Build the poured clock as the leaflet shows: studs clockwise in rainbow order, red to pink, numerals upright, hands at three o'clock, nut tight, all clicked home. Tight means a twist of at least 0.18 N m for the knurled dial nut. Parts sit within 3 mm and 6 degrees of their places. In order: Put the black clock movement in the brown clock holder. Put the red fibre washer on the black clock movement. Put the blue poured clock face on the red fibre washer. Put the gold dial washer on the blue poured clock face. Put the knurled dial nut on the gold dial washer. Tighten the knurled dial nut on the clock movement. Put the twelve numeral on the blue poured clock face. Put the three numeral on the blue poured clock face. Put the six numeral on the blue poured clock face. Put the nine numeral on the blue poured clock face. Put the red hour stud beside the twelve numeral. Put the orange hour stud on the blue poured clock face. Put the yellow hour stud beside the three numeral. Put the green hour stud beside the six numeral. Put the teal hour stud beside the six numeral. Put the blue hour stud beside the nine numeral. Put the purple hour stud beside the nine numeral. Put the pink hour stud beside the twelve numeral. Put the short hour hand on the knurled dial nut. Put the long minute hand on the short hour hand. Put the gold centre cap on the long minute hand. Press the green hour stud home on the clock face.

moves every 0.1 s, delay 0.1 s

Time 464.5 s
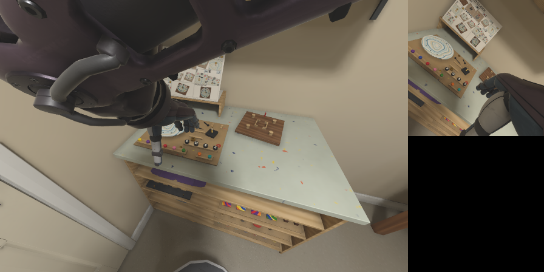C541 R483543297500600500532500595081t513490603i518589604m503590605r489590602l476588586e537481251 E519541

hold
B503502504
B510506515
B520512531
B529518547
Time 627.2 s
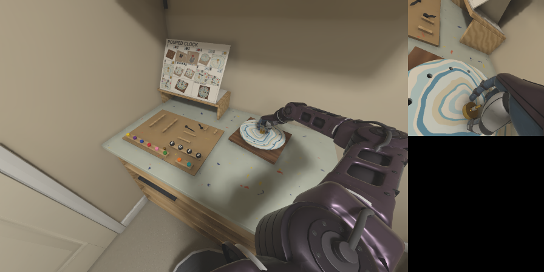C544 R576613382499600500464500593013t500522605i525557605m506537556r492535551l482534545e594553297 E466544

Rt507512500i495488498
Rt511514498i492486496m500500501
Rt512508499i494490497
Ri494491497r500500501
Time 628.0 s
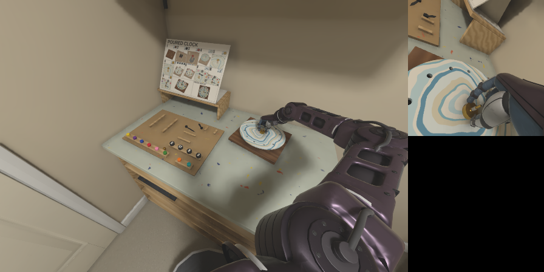C544 R576613382499600500464500593006t502526605i522552605m506537558r492534553l482534546e594553297 E466544

Rt513511497i494490496m500500501
Rt513512496
hold
Rt508511497i499490497
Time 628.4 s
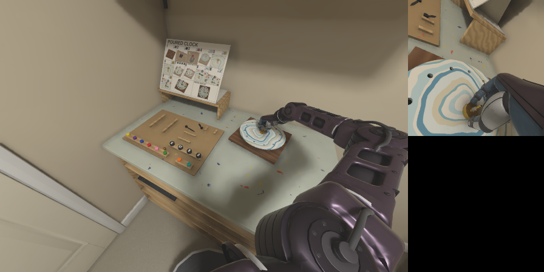C544 R576613382499600500464500593009t506524604i515554605m506537559r492534553l482534547e594553296 E466544

Rt506503499i499498499
Rt506496500i499505500
Rt506495500i499506500
hold
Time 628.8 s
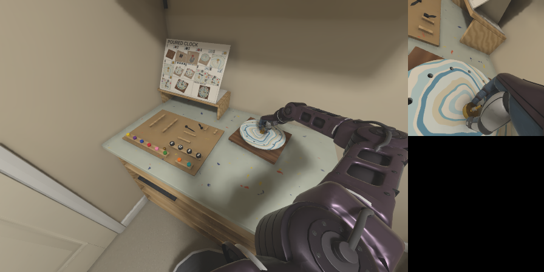C544 R576613382499600500464500593013t511521604i513557605m506537559r492534553l482534547e594553297 E466544

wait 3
Rm500500501
Rm499499503r500500502l500499502
hold
Rl501499502
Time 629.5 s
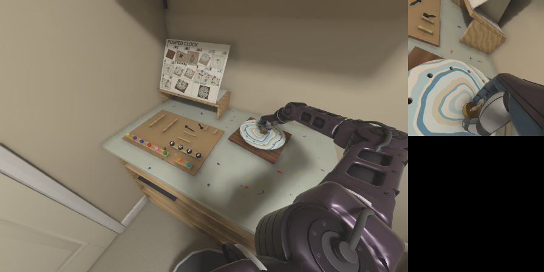C544 R576613382499600500464500593018t513518604i513560605m505537561r492534554l482533548e594553297 E466544

Rt500496501i501504501m500501504
Rt500488502i500514502m499505521
Rt500478500i505523500m499525538
Rt500476498i506522498m500545538
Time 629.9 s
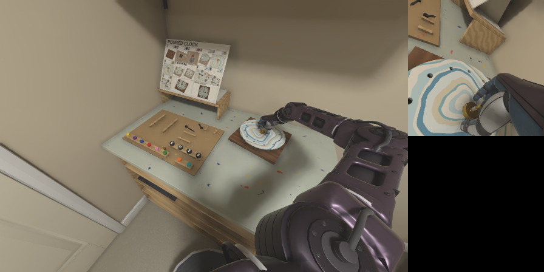C544 R576613382499600500464500593037t513508606i514574607m504540582r492534555l483532549e594553297 E466544

Ri505514498m503544524r500499501l500500501
Rt500490498i503508498m500529507
Ri501503499m500514500
Rt500498500i501501500m499508500
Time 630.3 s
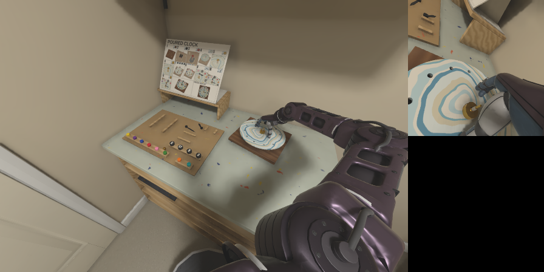C544 R576613382499600500464500593081t513490603i519589604m505584605r492533556l482532550e594553297 E466544

Rt500509501i500494501m500495500
R498500500500500499500i500490501m500489500
R498501500t500514501i500486501
Rt500513500i500488500m500488500
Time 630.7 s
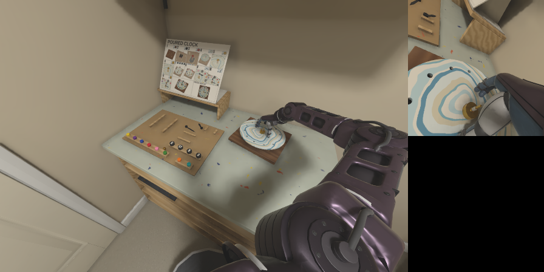C544 R576613382500600500464500593066t513499604i520579605m505578605r492533556l482532550e593553297 E466544

Rt500513500i500489500m500488500
Rt500513500i500489500m500488500
Rt500502500
Rt500505500i500498500m500499500r500500499l500500499
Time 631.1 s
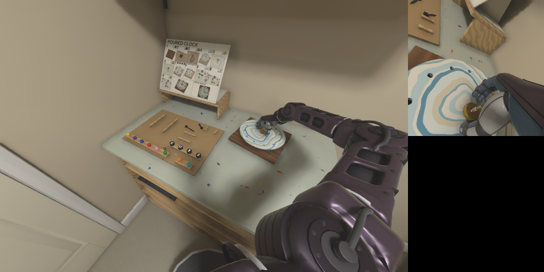C544 R576613382500600500464500593040t513512604i520565606m505564605r492533556l482532550e593553297 E466544

Ri500496500m500496500l500501500
Ri500496500m500497500
Rt500501500i500498500m500499500
Rt500506499i500497499m500497499l500500499
Rt500504500i500495500m500495500r500500501l500499500
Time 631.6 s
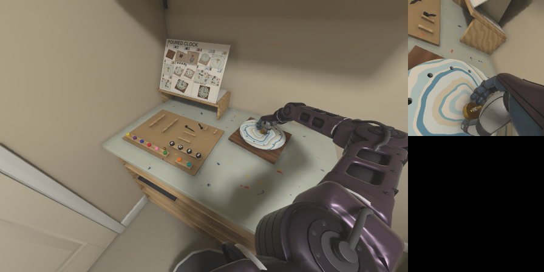C544 R576613382500600500464500593034t513515604i520562606m505562605r492533555l482533550e593553297 E466544

Rt500504500
Rt500503500i500496500m500496500
Rt500503500i500495500m500495500
Rt500504500i500495500m500495500
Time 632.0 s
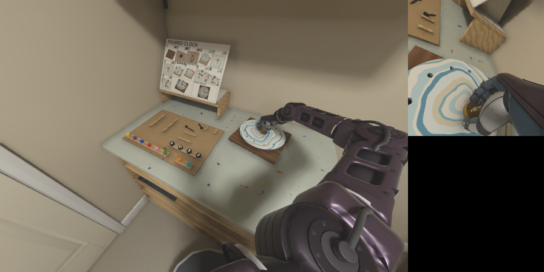C544 R576613382500600500464500593024t513520604i520557605m505557605r492533556l482532550e593553297 E466544

Rt500499500i500495500m500495500
Rt500501500i500498500m500499500
Rt500506499i500497499m500498499r500500499
Rt501513497i499496498m500496498r500500498l501500498
Rt502517496i499494498m500494497r500500497
Rt502515496i499493498m500494497
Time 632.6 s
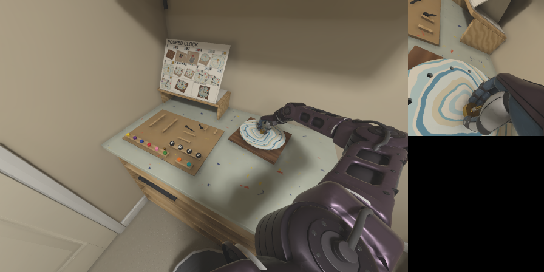C544 R576614382500600500464500593019t513522604i520554605m505553605r492533554l483532549e593553297 E466544

Rt502515496i499492498m500493497r500500497l501500498
hold
Rr500500498l500500498
Rr500500498l500500498
hold
Rt502523492i498488496m499489496r500500498l500501498
Rt504529488i498485494m499486494
Rt504530487r499501498
Rt504531487i498484494m500486493l500501499
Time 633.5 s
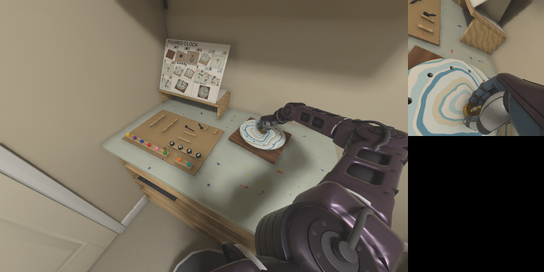C544 R576614382500600500464500593017t512523604i520553605m505552605r492534549l482533544e593553297 E466544

R499499499500502500500
R499499499500506500500r500501499l500501499
R498499499500509500500
R499499499500510499500
R499499499500510499500
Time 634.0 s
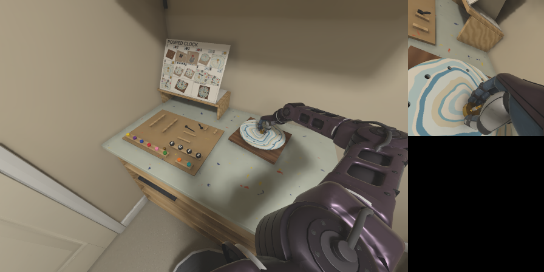C544 R576613382500600500473500596017t511523604i521552605m506553605r492535548l482535543e594553296 E466544

R499499499500510500500
R499499499500510500500t508530487m499484493r500501499
R499499499500510500500
R499499499500510500500
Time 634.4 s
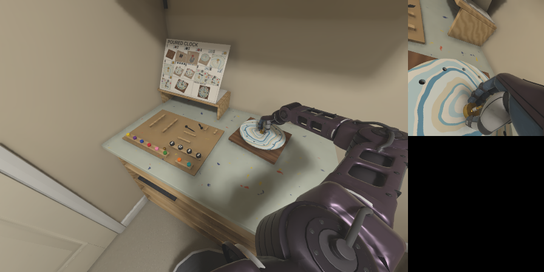C544 R576613382500600500486500599017t509523604i521551605m507553605r492535547l482535543e594553296 E466544

R499499499500510500500t510531487m497483492r500501500
R499499499500510500500
R499499499500511500500t512531486
R500499499500511500500
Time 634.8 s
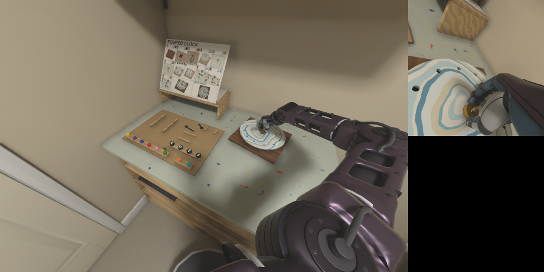C544 R576613382500600500499500600016t507523604i521551605m508554606r492536547l482535543e594553296 E466544

R500499499500511499500t515531486m497482491
R500499499500509499500
R499499499500506500500
R499499499500505500500t517531485m494481490
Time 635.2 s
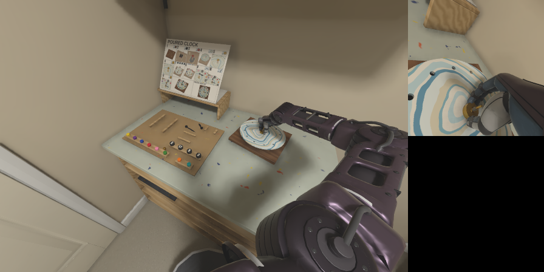C544 R576613382500600500512500599016t507523604i521551605m510554606r492536547l482535543e594552296 E466544

R499499499499504500500
R499499499499504500500t518532485
R499499499500504500500
R499499499500504500500t519532485m494480489
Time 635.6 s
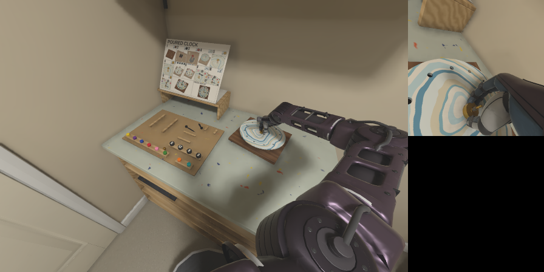C544 R576613382500600500517500599016t508523604i521551605m510554606r492536547l482535543e594552297 E466544

R499499499500504500500
R501499499500504499500t508530486m495479489
R501499497500504499500t491514494i498490496m497486494
R500498496500504500500t489505500m498491497l500501500
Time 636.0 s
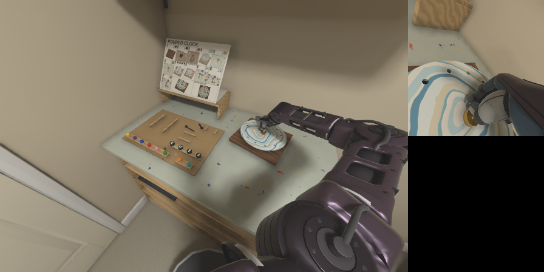C544 R576614382500600500522500598000t527547595i519542602m505544601r492536547l482535543e593552297 E466544

R500498496500504500500t490505499i499493498
Rt490508497i498492497m500490496
Rt490509496i498491497m501490495
R500499499500500500500
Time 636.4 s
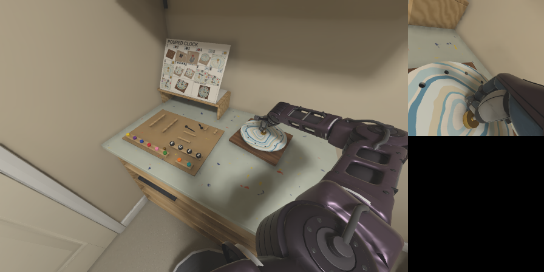C544 R576613382500600500526500597000t526546597i518541603m503543603r492536547l482535543e593552297 E466544

Ri499490496m501490495
Rt492509494m499489494
R499499497t493509494i499490496
hold
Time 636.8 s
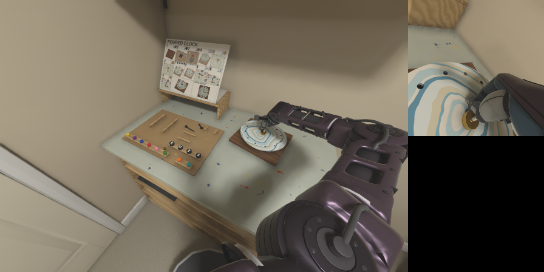C544 R576613382500600500525500597000t523548597i515541603m505541603r492536547l482535543e593552297 E466544

R499499498t495507495i501491497m499491495r499500499l500500499
Rt494500499i502496499m499496498r499501498
Rt493492503i502501501m500499500l500500498
Rt492486505i503504502m501503502
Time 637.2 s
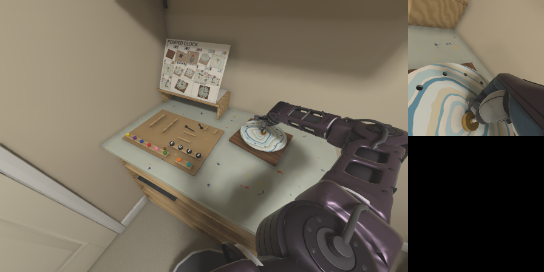C544 R576613383500600500526500597000t523545597i515541604m505541603r491537546l481536542e593552298 E466544

Rr500499501l500499501
R499499499t492489504r500499503l501499503
Rt492491503r500499504
Ri500501501r500499503l501499503
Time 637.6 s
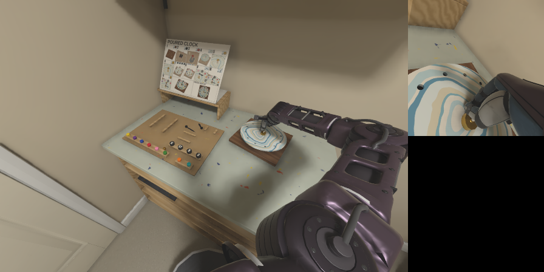C544 R575613383500600500525500597000t520537600i517545606m505543605r491536548l482535544e593552298 E466544

Rr500499502
Ri500499500
Rt496496502r500500501
Rt496495502i500501500m500501500l500500501
Rt495488503i500508502m500509501r500500502
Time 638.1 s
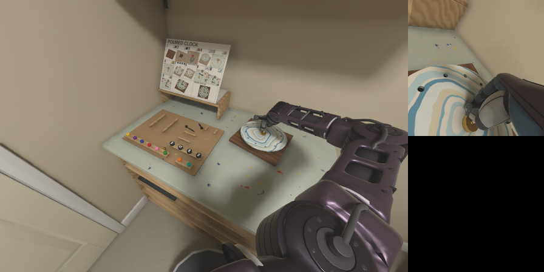C544 R575613383500600500526500597000t520536600i517546606m505543605r491535550l482534546e593552298 E466544

Rt495479503i500517501m500517501r500499504l500500503
Rt495476503i501519500m500517500
Rt493474504m500515500r500499503
Rt492473503i502510498l500500501
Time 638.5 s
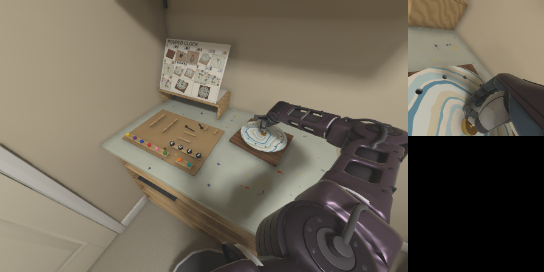C544 R575613383500600501526499597020t519529600i518563607m506561605r491534554l482534548e593552298 E466544

Rt490472503i501503499r500500501
Rt490471502
Rt490473501l501500501
Rt490477500i501499500
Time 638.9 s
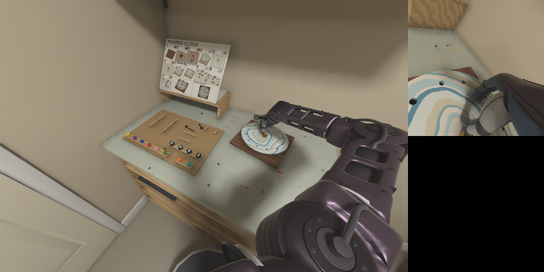C544 R575613383500600500526500597044t515510605i519567606m506565605r491534555l482534549e593552298 E466544

Ri501499499
Rt491488498l500499501
Rt492496498
Rt495504499
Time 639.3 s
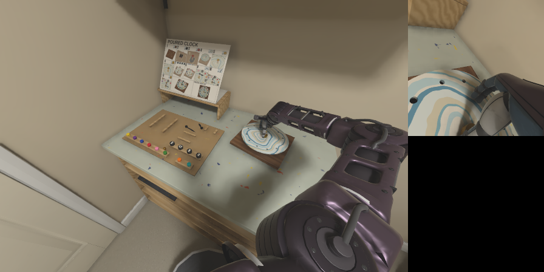C544 R575613383500600500526500597057t508496604i520566605m506565605r491534555l482533550e593552298 E466544

Rt497508500
Rt498511500
Rt499513500
R501499499t501501500i500496500m500496500
R503500487t503505501i500498500m500498499l500500499
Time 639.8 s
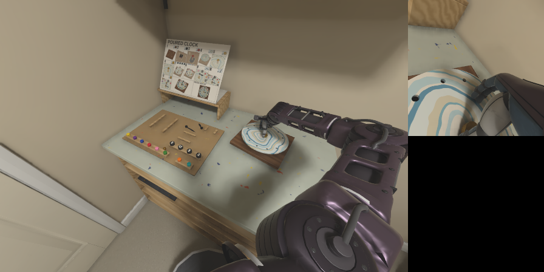C544 R576613383500600500526500597053t509500604i520566605m506565605r491534555l482533550e593552298 E466544

R504500475t503511501i500496500m500496499r500500498l501500498
R503500475t502518500i499494499m500493498
Rt502516499i499493499m500493498r500500497l501500498
Rt500501500i500500501m500500501r500500502l500500501
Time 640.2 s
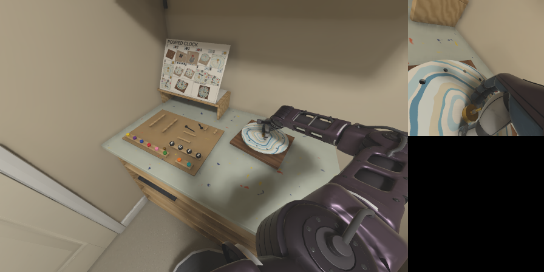C544 R577613375500600501526499597035t512512605i519560605m506559604r492534554l482533549e597553291 E466544

Rt500499500i501502501r500500502
Rt500505500i501500500m500501501r500500501l500500501
Rt500505500i500495500m500496500r500500501l500500501
Rt500506500i500495500m500495500
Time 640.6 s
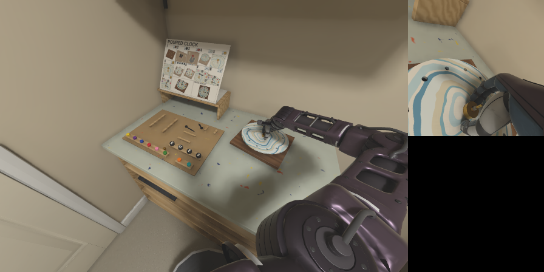C544 R577613375500600500526500597030t513517604i520559605m506560605r492534555l482533550e597553291 E466544

Rt500505500i500496500m500496500
Ri500500499m500501500
Rt500504500i500501500m500501500
Rt499500500i500499500m500499500
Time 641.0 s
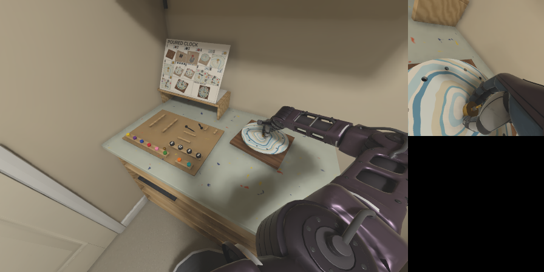C544 R577613375500600500525500597022t513522605i520557605m506557605r492534556l482533550e597553291 E466544

Rt500505499i499496500m500496499r500500499l500500499
Rt501511497i499493499m499493498r500500497l501500498
Rt501514496i499492498m499492498
Rl501501498
Rt501514496i499492498m500493498r500500498l501500498
Rm500493497r500500498
Rt501514496r500500498l500500498
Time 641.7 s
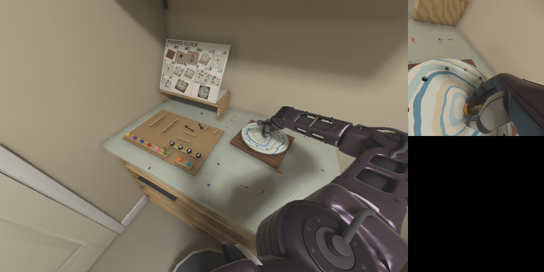C544 R577613375500600500525500597018t513524604i520554605m505555605r492533551l483533546e597553291 E466544

Rr500500498l500500498
hold
Rr500500498l500500498
R500499499
hold
Rr500501499l500501499
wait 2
R500499499t501518494i498491497m500492497r500501499l500501499
Rt502527489i498486495m500487495
Rt503529487i498485494m500486494
Ri498484494m500486494r499501499
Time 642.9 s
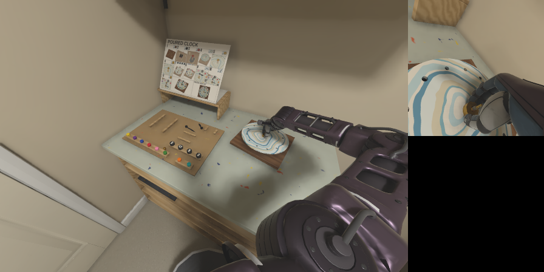C544 R577613375500600500526500597017t513525604i521554605m505554605r492535547l482535543e597553291 E466544

R500499499
Re500494503
Rm499486494
hold
hold
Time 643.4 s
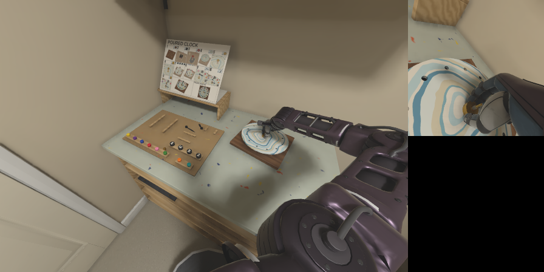C544 R577614375500600500526500597016t513525604i522554605m505554605r491536547l482535543e597552291 E466544

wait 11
Rt502528488i496484494r500501500
R500499499
hold
hold
hold
R500499499500502500500
R500499499500506500500
R500499499500509500500
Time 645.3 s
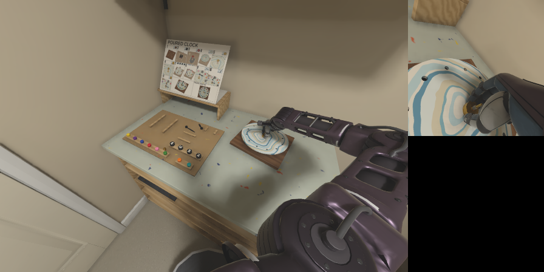C544 R577614375500600500529500596016t513525604i521554605m504554605r491536547l482535543e597552292 E466544

R500499499500510499500
R501499499500510499500
R501499499500511500500
R501499499500511500500
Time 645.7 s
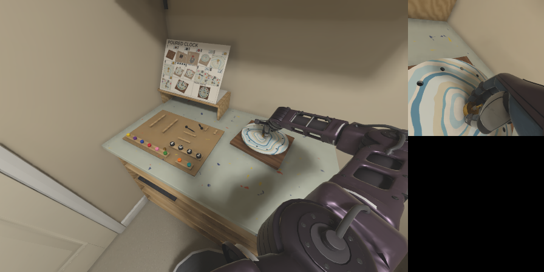C544 R577614375500600500539500592016t510525604i522553605m504554605r491536547l482535543e596552293 E466544

R501499498500511500500
R502499498500511499500
R502499498500510499500t508528487i495484493m500485493
R501499498500511500500
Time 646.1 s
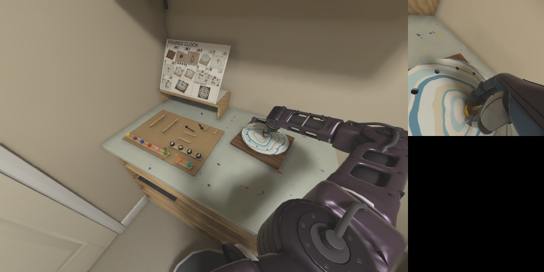C544 R577614375500600500552499585016t508525604i522553605m505554605r491536547l482535543e595552295 E466544

R501499498500511500500
R501499498500511500500t510529488i498484494m499486494
R500499498499511500500
R501499498499509500500t512529487
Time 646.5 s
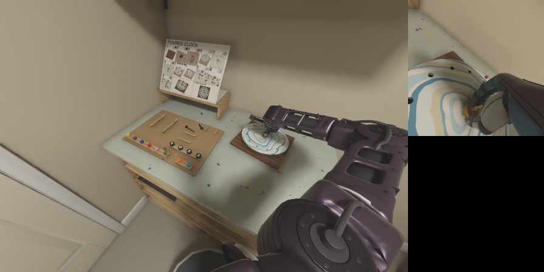C544 R577614375500600500565500576016t507525604i519553605m505554605r491536547l482535543e593552298 E466544

R500499498500507500500
R500499498500505500500
R500499498500504500500e490467512
R500499498500504500500t514529487m500486493e475436523
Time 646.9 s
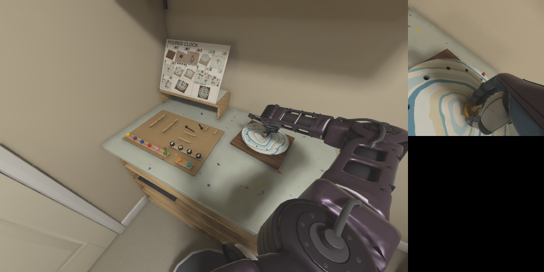C544 R577614375500600500569500572016t507525603i519553605m505554605r491536547l482535543e592551299 E466544

R499502498500504499500e475444523
R492503503500505498500t509530487i498482493m500493497e473455526
R477495511500504499500t500516492i500491497m499496499
R466496515500505499500t499514493m499497500
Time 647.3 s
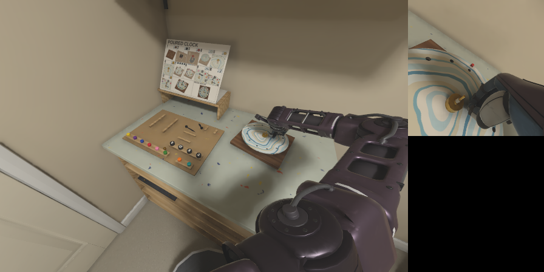C544 R586614371500600501576500565000t517541599i518547603m505541600r491536547l482535543e593543298 E466544

R462500513499505500500t496491506i501501502m500504506r500497508l501498507
R465504510499504501500t497492506i500499502m501505506
R475507505t498493505i500498501m501503505
R500500499500500500500t500496503i500495500m501499501r500500503e501501499
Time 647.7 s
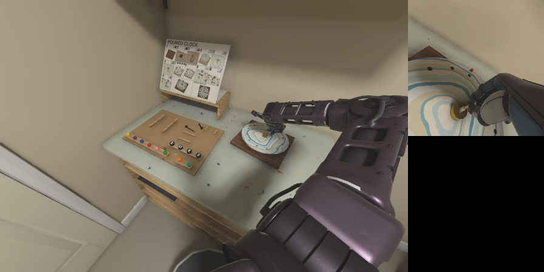C544 R579612375501600500580499560000t512543601i520549606m505545605r491533554l482533549e585537306 E466544

R509499498t501499500i499495498m500497498r500501500e507504493
Rt500504498i499494497m500495497r500501498l500501499
Rt500507497i499494497m499495497l500500498
Rt500507498i499493498r500500498l500500498
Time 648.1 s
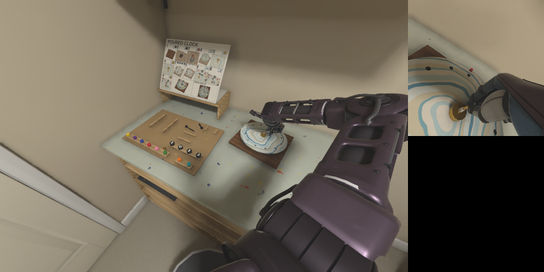C544 R580612374501600500580499561000t514541602i520546605m505542604r491534554l482533549e587538304 E466544

Rt500507497i498493498r500500498l500500499
Rt500502499i499497499m500501500r500500499
Rt499487501i500508500m500512502r500500501l500500501
Rt499476502i501514501m500519502r500499502
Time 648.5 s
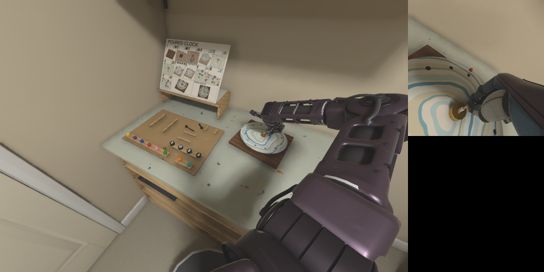C544 R580612374501600500580499561000t514541602i520546605m505542604r491534552l482533548e587538304 E466544

Rt499474502i500515501m500522502r500499503
Rt499480501i499514500m500516500r500500502l500500501
Rt500489500l501500501
Rt500496500m501503499
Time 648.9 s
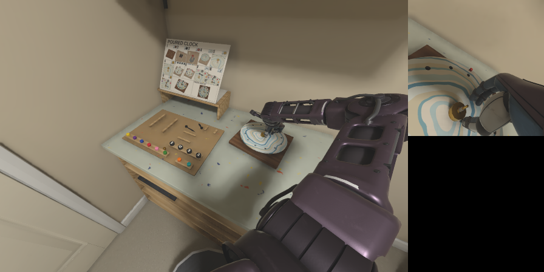C544 R580612374501600500580499561036t513515604i520563606m505564606r491534555l482533549e587538304 E466544

hold
Rl500500501
hold
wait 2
R489502503500500501500t500501500i500499500e497506505
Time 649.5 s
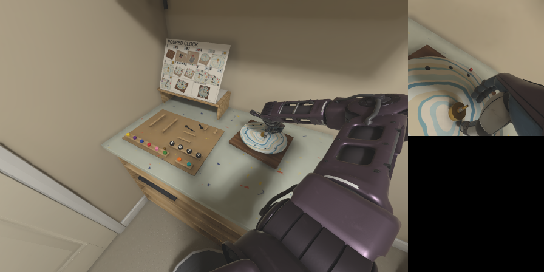C544 R580612374501600501580499561040t513513604i520565606m506566605r491534555l482533550e587538304 E466544

R480505505t500506500i500497500m500498500r500500499l500500499e492508511
R483505504t500505500i500496500m500495500r501500500l501500500
Rt500505500m500497500r500500499
R498499500t500501500m500497500r500500501
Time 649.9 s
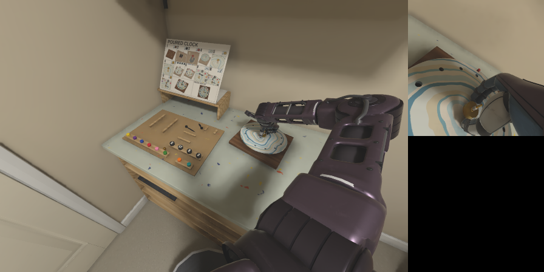C544 R575614376501600500580499561032t513518604i520562606m506562605r492534555l483533550e585539306 E466544

R499499499500500501500t500505499i500497499r499500500
Rt501510498i500494499m500496499r500500498l500500498
Rt500504500i500495500m500495500r500500501l499500500
Rt500502501r500500501
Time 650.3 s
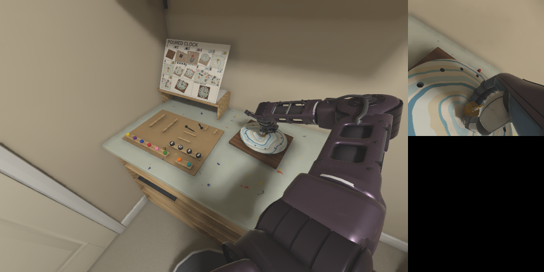C544 R575614376500600500580500561022t513524604i520557605m506559605r492534554l482533549e585540307 E466544

Rt500496501i500497501m500496501r500500501l500500501
Ri500495500m500501500
Rt500497500i500495500
Rt500503499i500498499m500498499
Rt500510498i499496499m500495499r500500499l500500499
Rt501515497i499494498m499492498r500500497l500500498
